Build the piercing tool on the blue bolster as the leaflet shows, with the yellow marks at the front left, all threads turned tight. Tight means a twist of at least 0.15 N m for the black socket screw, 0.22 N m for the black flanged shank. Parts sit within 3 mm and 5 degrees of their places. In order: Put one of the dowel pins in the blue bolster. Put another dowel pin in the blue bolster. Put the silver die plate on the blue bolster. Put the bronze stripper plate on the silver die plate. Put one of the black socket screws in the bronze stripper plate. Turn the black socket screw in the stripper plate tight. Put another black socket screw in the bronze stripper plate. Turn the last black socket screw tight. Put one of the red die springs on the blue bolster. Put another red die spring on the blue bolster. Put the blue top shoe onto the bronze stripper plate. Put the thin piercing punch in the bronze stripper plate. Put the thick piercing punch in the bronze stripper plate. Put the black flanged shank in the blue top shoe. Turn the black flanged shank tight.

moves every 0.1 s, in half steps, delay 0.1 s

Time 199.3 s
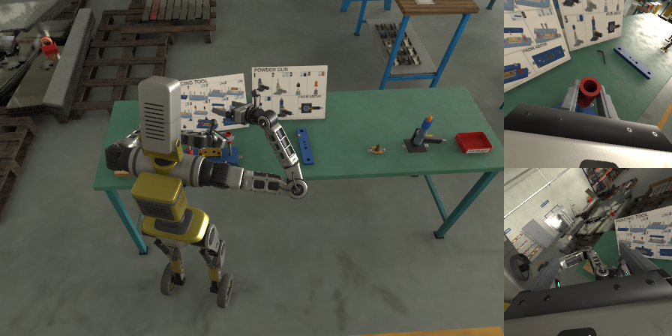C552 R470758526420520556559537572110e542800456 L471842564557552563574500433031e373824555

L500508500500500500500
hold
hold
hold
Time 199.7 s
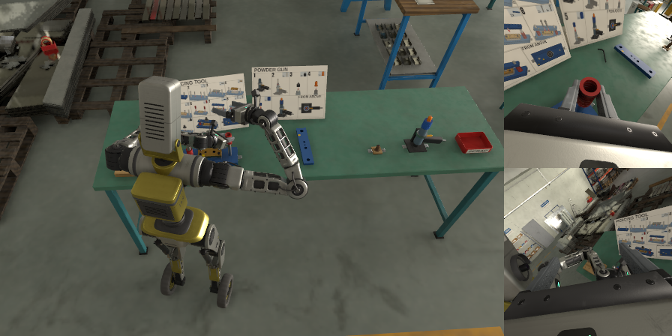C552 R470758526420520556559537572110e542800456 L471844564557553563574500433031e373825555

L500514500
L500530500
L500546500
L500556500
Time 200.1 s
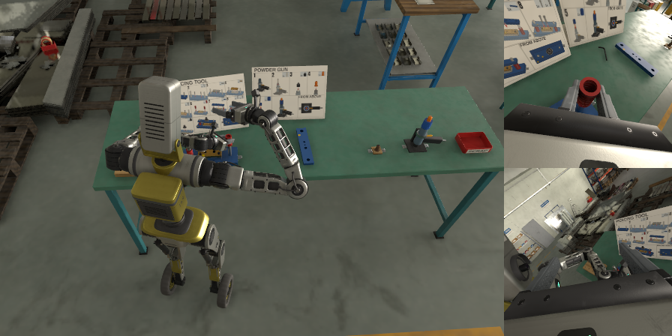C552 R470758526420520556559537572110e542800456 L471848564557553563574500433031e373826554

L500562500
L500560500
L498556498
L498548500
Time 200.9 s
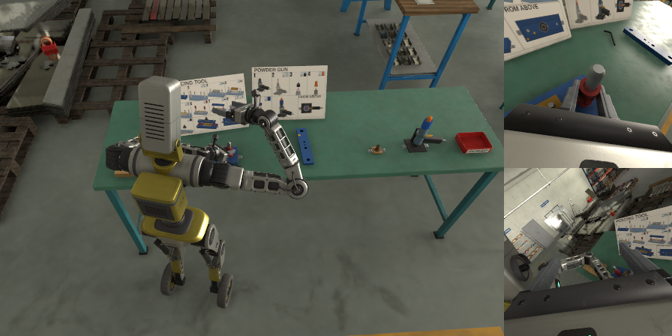C552 R470758526420520556559537572110e542800456 L471868564557552563574500433031e371835549

hold
L500500500498500500517
hold
hold
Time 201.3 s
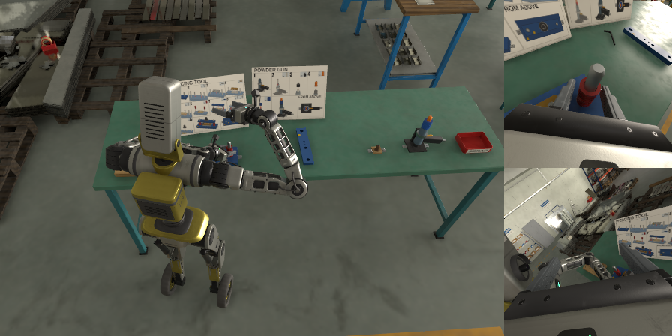C552 R470758526420520556559537572110e542800456 L471868564557552563574500433048e371835549

L500498500
hold
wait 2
R511514507498502498474 L491488491
R527530515496506496500 L482472480
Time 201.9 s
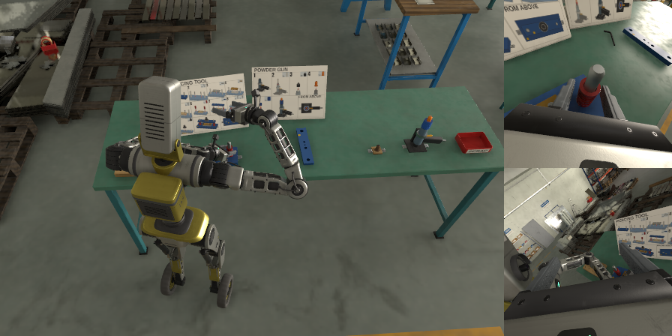C552 R470758526420520556560536572105e542800456 L471868563557553563574500433048e371835549

R546548526495508491500 L471458469
R561564536493510487500 L463450462
R569574539491512487500 L456452472502496502500
R570578541489514487500 L451458487502492502500
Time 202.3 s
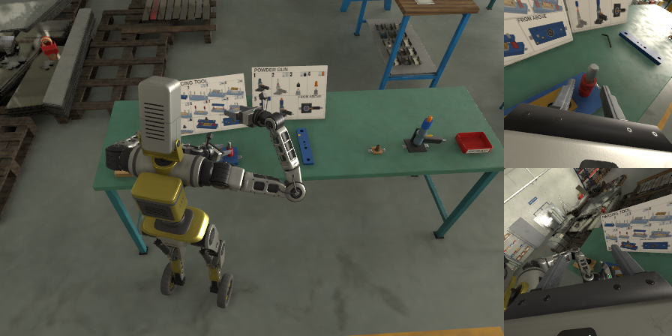C552 R481770532425528560566535566084e541809458 L464858557557552563574500433048e367833551

R570578541489514485500 L439464512500484500500
R570576541489514485500 L423468533500478500500
R572576541491514485500 L411470546500476500500
R572578541491514487500 L409468550500474500500
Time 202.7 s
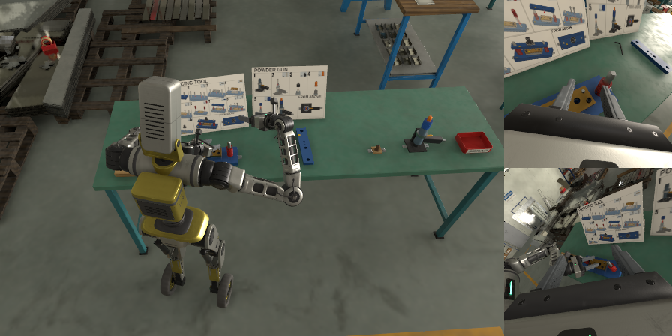C552 R496787541435540565576533556084e538818458 L449850560549552570582500443048e360831552

R570578541489514487500 L407468550500472500500
R571576539489514485500 L407466550500472500500
R573576539491514485500 L405466549500472500500
R573576539491514485500 L405468547500472500500
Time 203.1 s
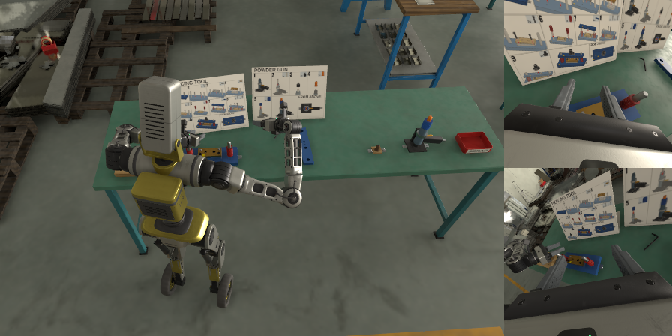C552 R512804550446551567584528546084e537820456 L429843571534552578592500460048e345827553

R573576539491514485500 L405468547500474502500
R573576539491514485500 L405466547500474502500
R572576541491514487500 L405466547500472500500
R574576541489514487500 L407468548500472500500
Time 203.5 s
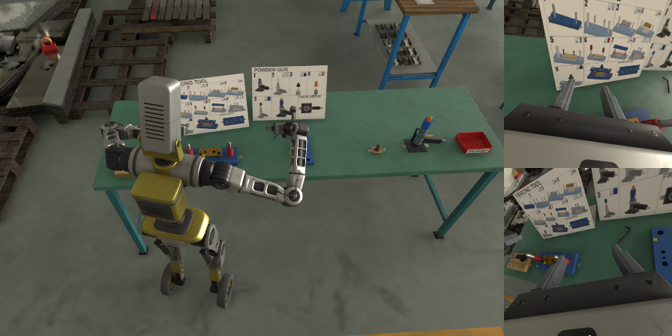C552 R528821558459560568591522536084e538819457 L408836581518553583598500479048e331821551

R575574539489514485500 L405468547500472500500
R573574539491514485500 L405468545502474500500
R573574539493516487500 L408468544502474500500
R573574539491516487500 L412468542500474500500
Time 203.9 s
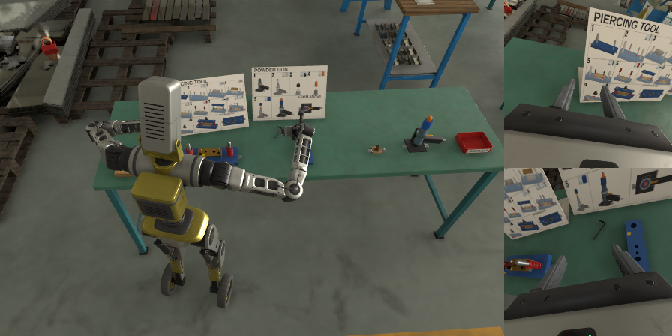C552 R544837567472569567596515525084e538819463 L388829592501552585600500499048e318814546

R573574539491514485500 L424472537500478500500
R572574541491514485500 L439478530500482500500
R571574539491514485500 L458484520500488502500
R567570536493514487500 L475492512500494502500
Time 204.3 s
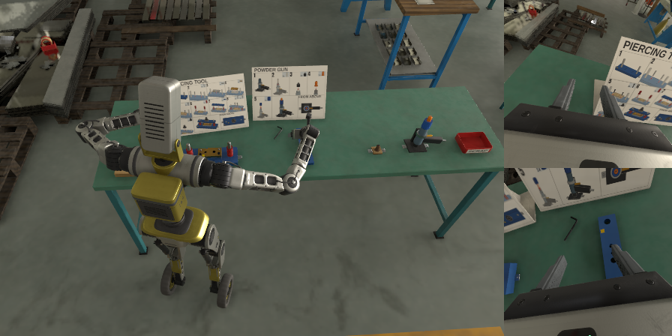C552 R560854575486576564599506514084e536822474 L372823599488553584599500515048e310809541

R552566529495510489500 L487496505500496500500
R532558519497506494500
R517542512498504496500
R505526507
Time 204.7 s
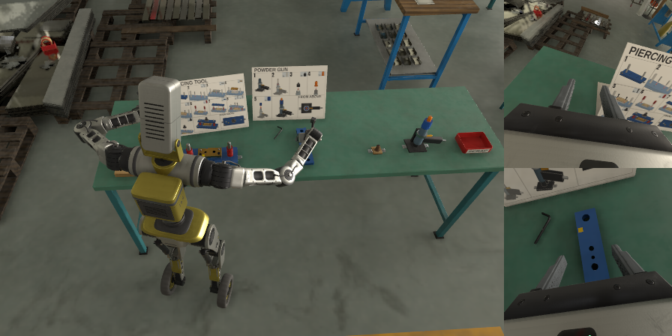C552 R570868580494579561600501508084e532824486 L370822600486553584599500517048e308807540

R500512502
hold
hold
hold
R502512502500502500500
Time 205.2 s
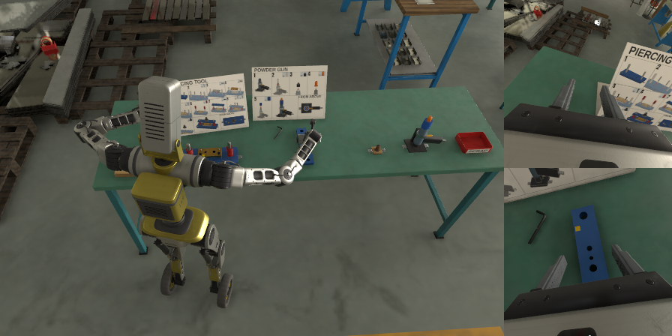C552 R570870580495579561600500508084e531825487 L370822600486553584599500517048e309808540

R504528502500502500489
R502538502
R502538502
R500530500
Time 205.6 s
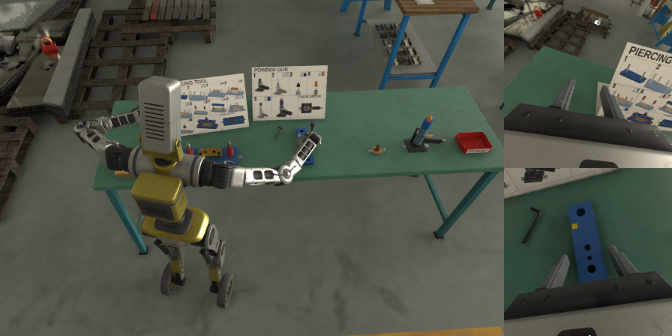C552 R571875580496579561600500507073e530826489 L370822600486553584599500517048e309808540

R500520500
hold
R500504500
hold
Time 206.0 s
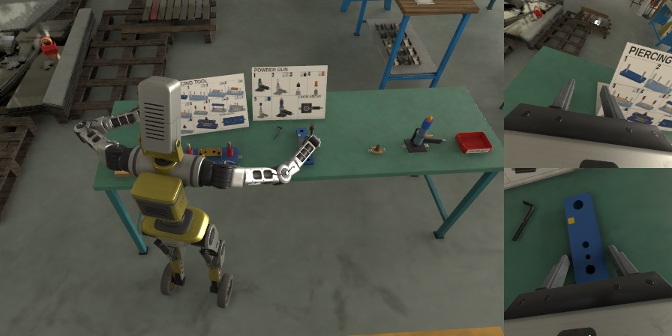C552 R571880580496579561600500507073e529827490 L370822600486553584599500517048e309808540

R500500500500500500460
R500498500500500500460
R500500500500500500460
R500500500500500500490
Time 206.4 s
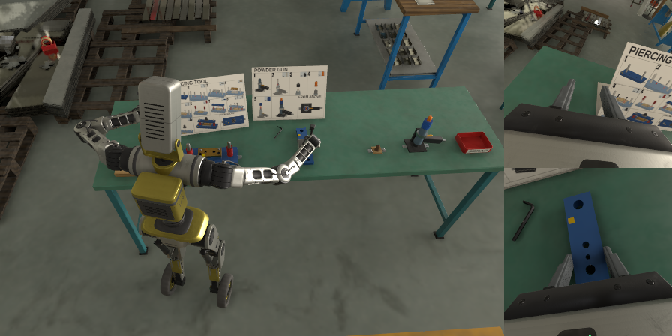C552 R571880580496579561600500507056e529827490 L370822600486553584599500517048e309808540

R500500500502500500490
R500500500502500500490
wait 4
R500494500
R500490500
R500486500
R500480500
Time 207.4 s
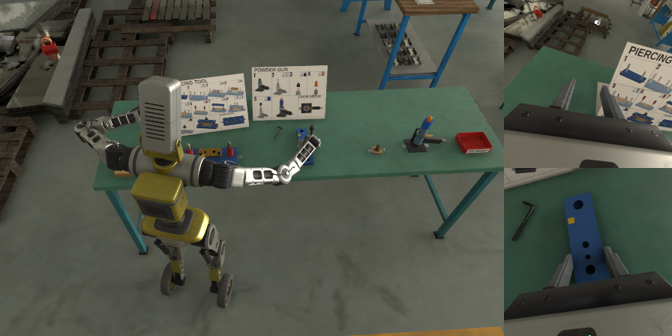C552 R571880580496579561600500507056e529828490 L370823600486553584599500517048e309808540

R500468500
R500456500
R496442502
R490434495502496500500
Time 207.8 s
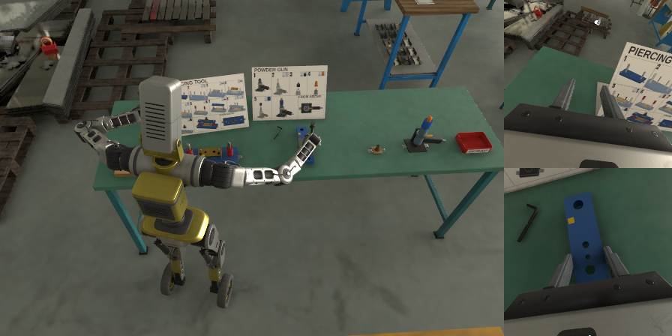C552 R570876580496579561600500507056e530827489 L370822600486553584599500517048e309808540

R481442492502492500500
R471452489504490500500e508502475
R455460486504486500500e505510468
R445454485502482498500e509502467
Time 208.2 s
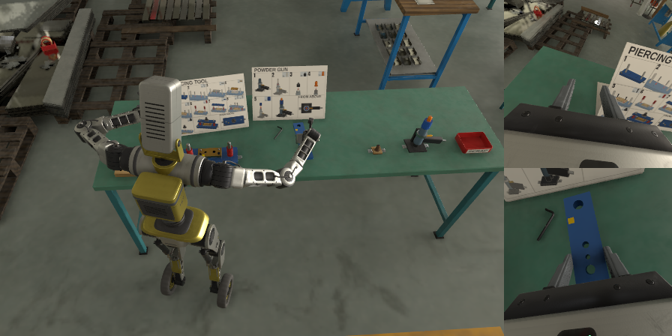C552 R565867579491579560599501513056e532825485 L370822600486553584599500517048e309807540

R431444482502478500500e514492463
R420438476504472500500e516488461
R412436474504470500500e516486463
R408436471502468500500e513486469
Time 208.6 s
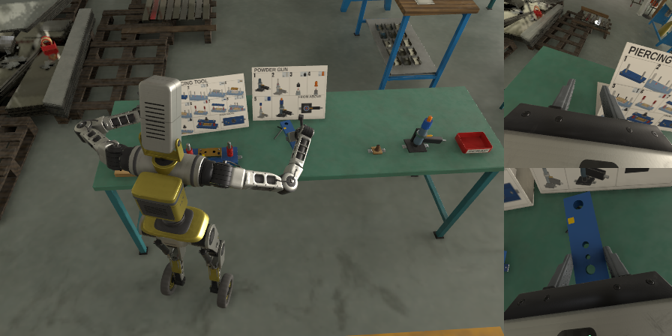C552 R550858575481579558595500531056e534825477 L370823600486553584599500517048e309807540

R404434471502468500500e510484475
R402438471502466502500e508486479
R400442471504466502500e507488487
R401446469504466500500e505492492
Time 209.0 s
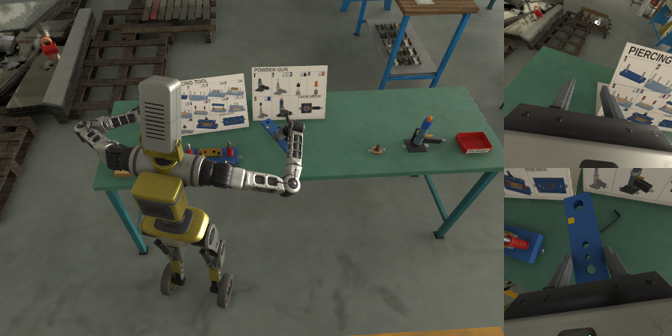C552 R529847569467580551585501553056e536822472 L370823600486553584599500517048e309807540

R399450468502466502500e502496500
R399456468502464502500e499498508
R397462468502464502500e497504512
R395464466502464502500e494508520
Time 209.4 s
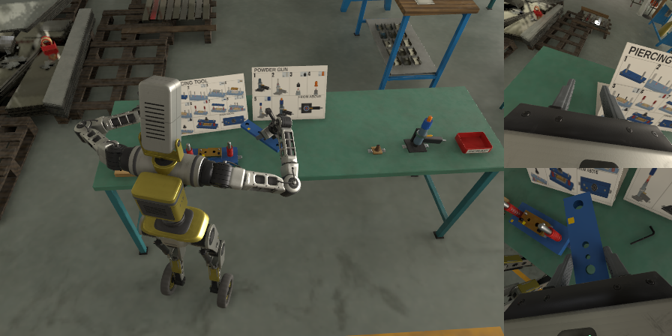C552 R508839562456580541568500573056e537821472 L370822600486553584599500517048e309807540

R393470466502462502500e492512523
R395476466504462502500e489514529
R395484466502464502500e485518535
R395490466500464502500e480520542
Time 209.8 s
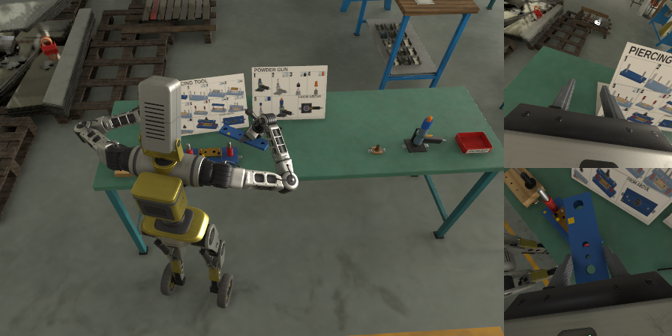C552 R485835555446579528545500589056e535824477 L370823600486553584599500517048e309807540

R395492466502464504500
R399498464502464504500
R407500467502466502500
R414500470500468502500
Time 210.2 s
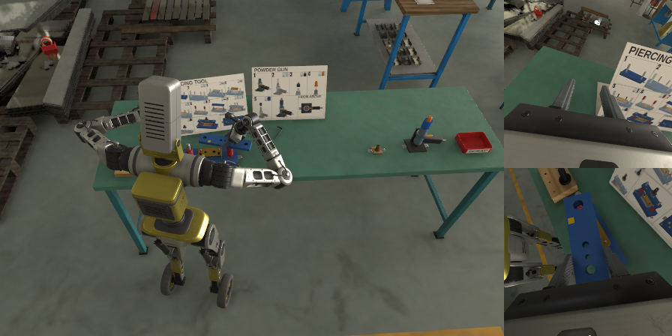C552 R462836547440579512519500598056e529828487 L370822600486553584599500517048e309807540

R428500475500474502500
R442500478500480502500
R457498484500484502500
R469498491500488504500
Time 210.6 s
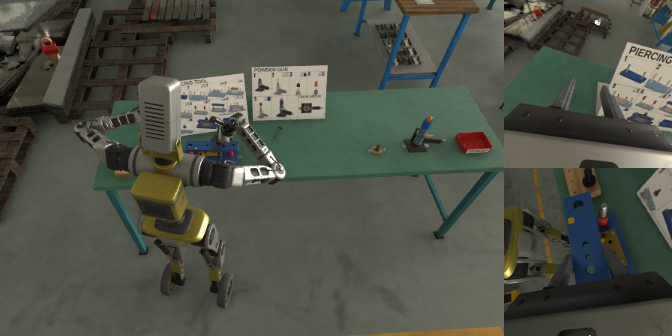C552 R447838542439580500501500600056e523832496 L370823600486553584599500517048e309807540

R480504502500494504500
R487512509500496502500
R495512510
R499506508
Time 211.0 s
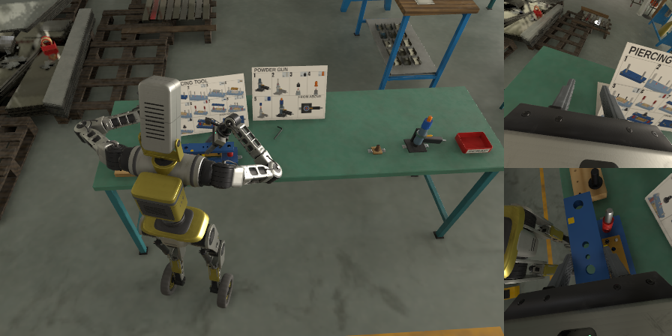C552 R443842543439579497496501600056e519834499 L370823600486553584599500517048e309807540

hold
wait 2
R502492500
hold
R501494508502500502500
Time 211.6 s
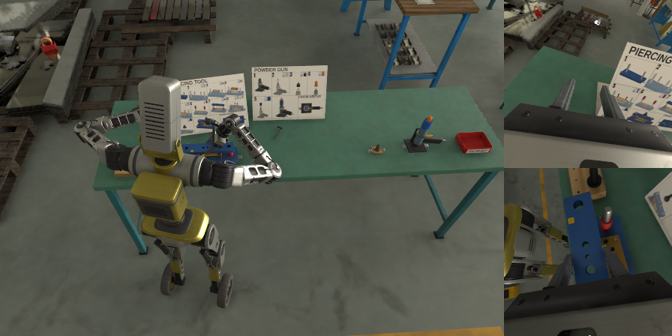C552 R443843544439579497496501600056e519835499 L370823600486553584599500517048e309807540

R498494518
R497496532
R498500542
R500502546
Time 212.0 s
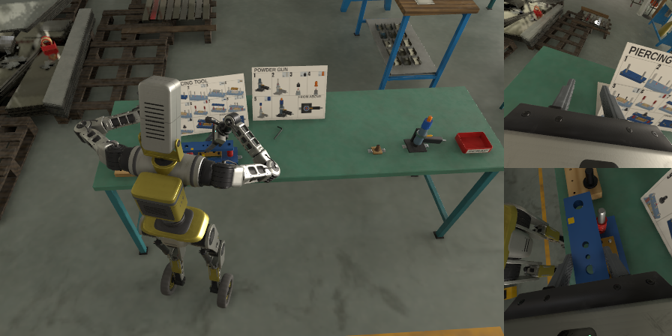C552 R442844549439579497495500600056e517835501 L370823600486553584599500517048e309807540

R500500546
R498500538502500502500
R500500526
R499504514
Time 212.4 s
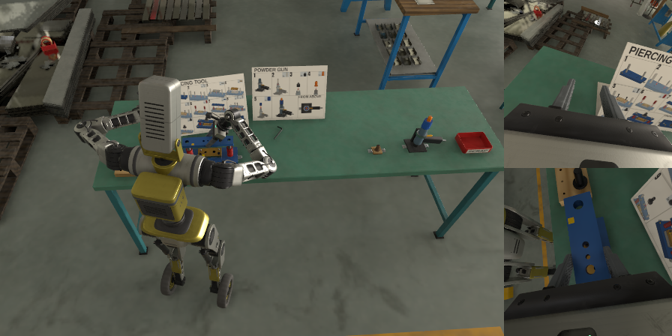C552 R442847559439579497495500600056e514834506 L370823600486553584599500517048e309807540

R501506506
R502506500
R502502498
R502498498
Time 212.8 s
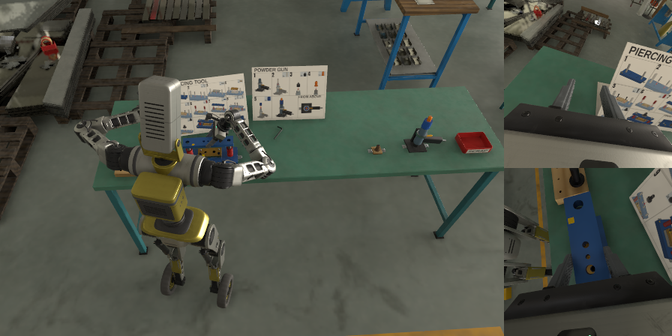C552 R442850560438579498495500600056e513835506 L370823600486553584599500517048e309807540

hold
hold
hold
R500496498
R500504498
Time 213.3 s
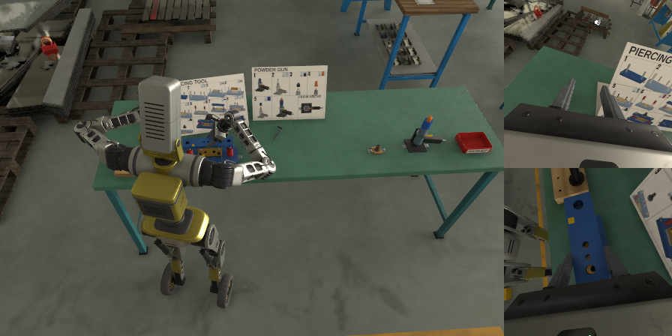C552 R442850560439579498496500600056e513835506 L370823600486553584599500517048e309807540

R502514498
R502518500
R502520498
R500518498
